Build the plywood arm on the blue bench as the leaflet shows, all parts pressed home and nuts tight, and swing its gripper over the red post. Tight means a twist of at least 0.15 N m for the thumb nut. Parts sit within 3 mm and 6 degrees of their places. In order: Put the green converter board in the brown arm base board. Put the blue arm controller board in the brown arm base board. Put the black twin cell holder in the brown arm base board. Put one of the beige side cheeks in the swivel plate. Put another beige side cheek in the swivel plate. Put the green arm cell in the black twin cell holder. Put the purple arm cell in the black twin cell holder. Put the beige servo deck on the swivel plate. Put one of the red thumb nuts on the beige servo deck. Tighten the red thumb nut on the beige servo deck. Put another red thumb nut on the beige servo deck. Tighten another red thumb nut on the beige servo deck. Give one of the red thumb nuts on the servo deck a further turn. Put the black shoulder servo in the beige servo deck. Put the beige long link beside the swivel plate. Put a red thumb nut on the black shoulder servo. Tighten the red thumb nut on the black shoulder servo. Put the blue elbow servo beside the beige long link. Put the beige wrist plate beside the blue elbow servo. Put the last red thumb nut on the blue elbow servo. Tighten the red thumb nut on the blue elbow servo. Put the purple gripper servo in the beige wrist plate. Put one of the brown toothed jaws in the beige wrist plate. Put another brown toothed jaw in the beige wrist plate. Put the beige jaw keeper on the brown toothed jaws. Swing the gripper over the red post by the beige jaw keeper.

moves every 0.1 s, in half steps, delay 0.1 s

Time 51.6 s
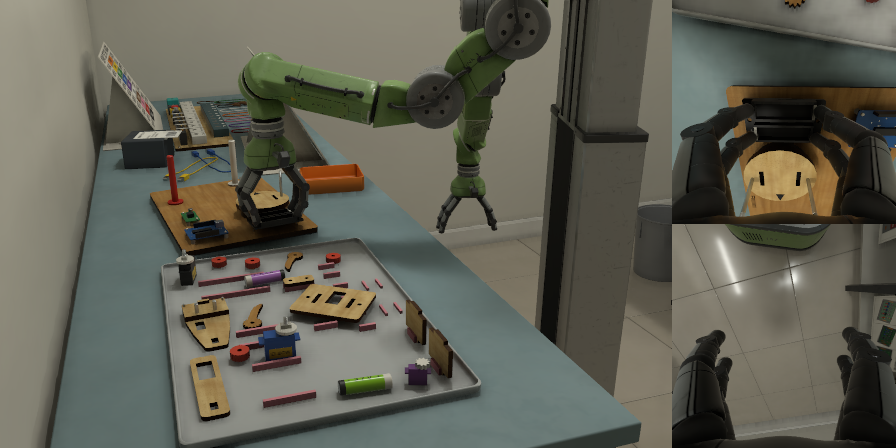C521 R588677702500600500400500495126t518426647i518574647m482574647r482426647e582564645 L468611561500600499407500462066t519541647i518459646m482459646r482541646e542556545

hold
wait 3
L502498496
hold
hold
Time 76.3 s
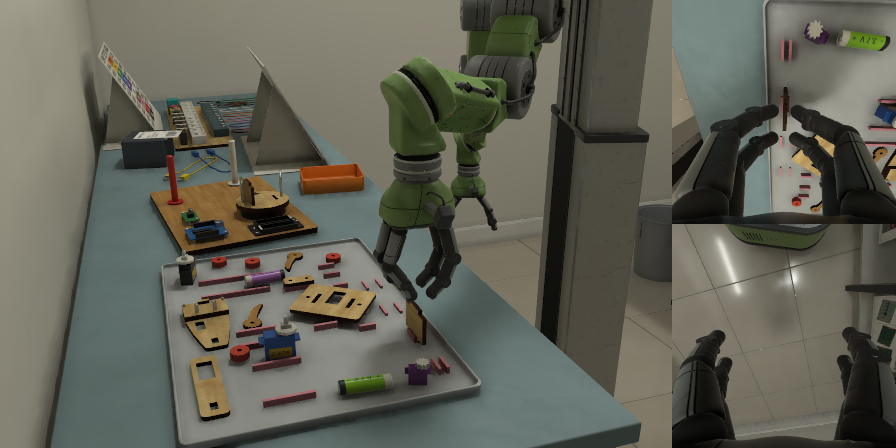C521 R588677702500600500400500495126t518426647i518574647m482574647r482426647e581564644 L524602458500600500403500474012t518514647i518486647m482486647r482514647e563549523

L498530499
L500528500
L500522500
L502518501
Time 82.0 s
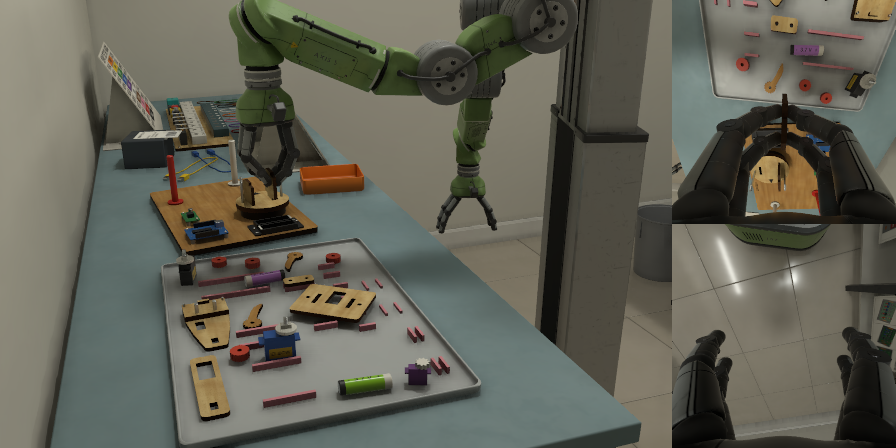C521 R588677702500600500400500495126t518426647i518574647m482574647r482426647e581564644 L470584533500600499406499466000t518508646i518492646m482492646r482508646e543544537

L512498621502496501500
L514498622502496501500
L510500620502496501500
L494504618502496501500
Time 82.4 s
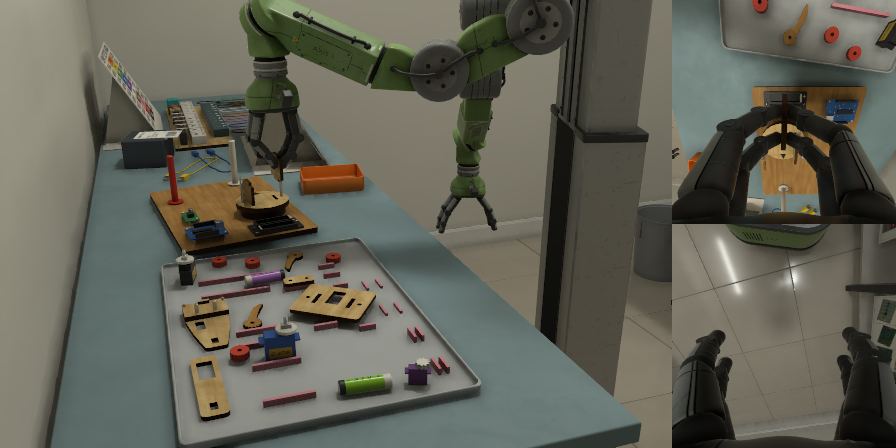C521 R588677702500600500400500495126t518426647i518574647m482574647r482426647e581565644 L471584559499600499407499463000t518508646i518492646m482492646r482508646e543544545

L477510610502496501500
L474532583502496501500
L479554552
L490562522
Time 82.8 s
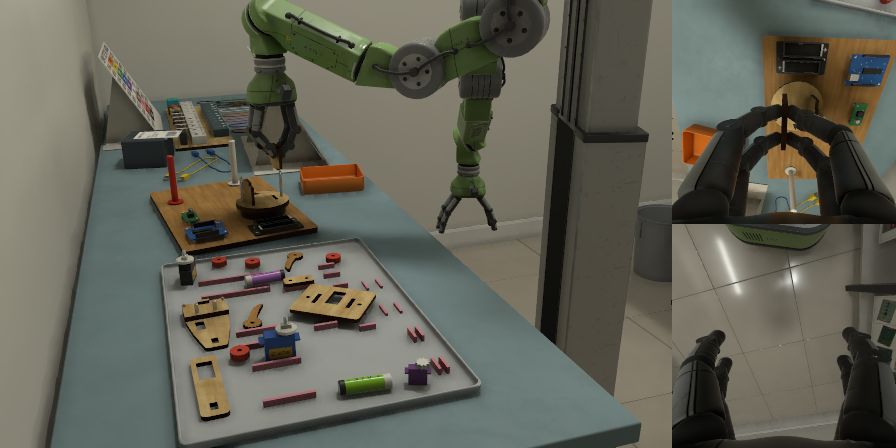C521 R588677702500600500400500495126t518426647i518574647m482574647r482426647e581565644 L468587582499600498408499461000t518508646i518492646m482492646r482508646e536545554

L498554504
L502540495
L502526495
L502514496
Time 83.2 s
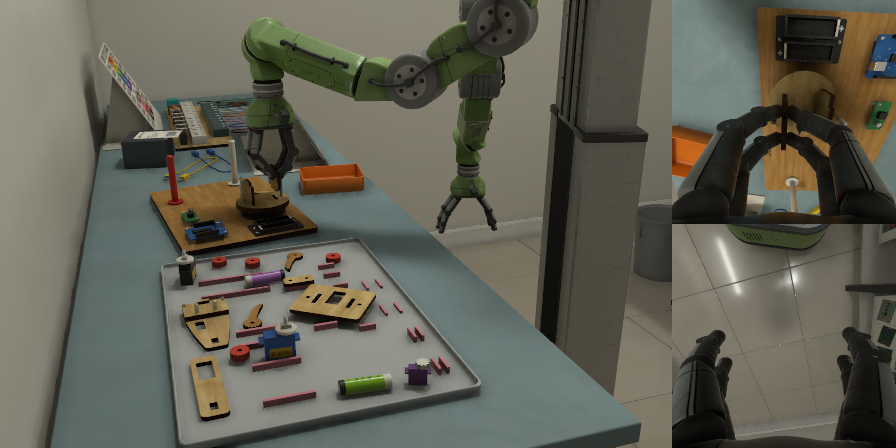C521 R588677702500600500400500495126t518426647i518574647m482574647r482426647e581565644 L466599585499600499408499460000t518508646i518492646m482492646r482508646e536550555

hold
hold
L501498498
hold
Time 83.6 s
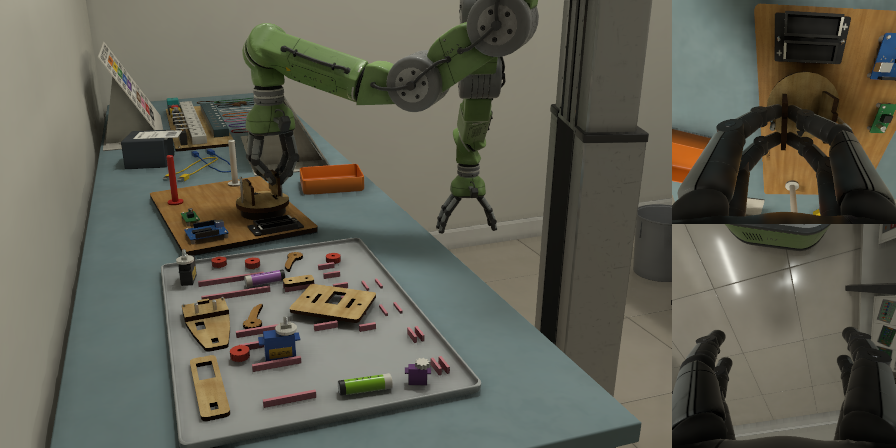C521 R588677702500600500400500495126t518426647i518574647m482574647r482426647e581565644 L466601585499600499408499460000t518508646i518492646m482492646r482508646e536551555

hold
hold
hold
L502498496
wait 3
L502500495
L501502492
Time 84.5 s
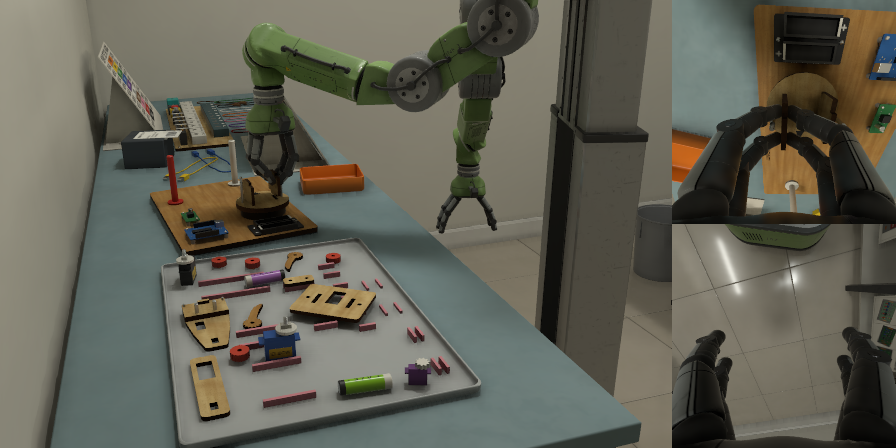C521 R588677702500600500400500495126t518426647i518574647m482574647r482426647e581565644 L466601585499600499408498460000t518508646i518492646m482492646r482508646e537551555

hold
L502500496501502498500
hold
hold
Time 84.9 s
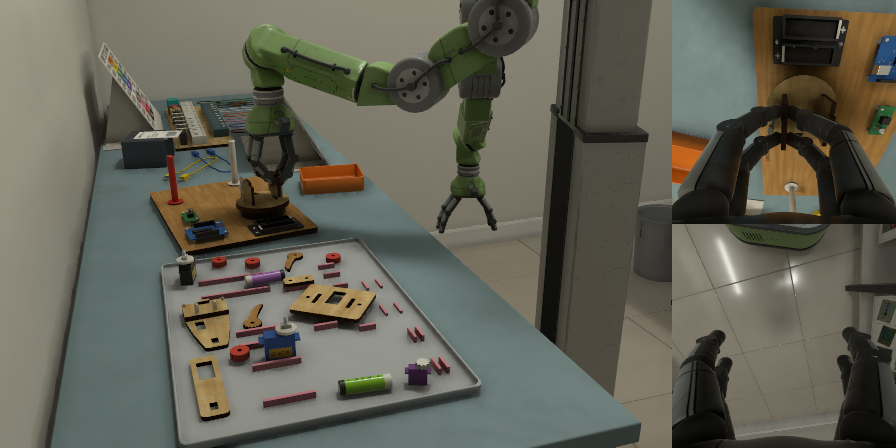C521 R588677702500600500400500495126t518426647i518574647m482574647r482426647e581565644 L466601584499600499408499461000t518508646i518492646m482492646r482508646e537551554

hold
L503500499
L503502499502502501500
L503502499
L501504498
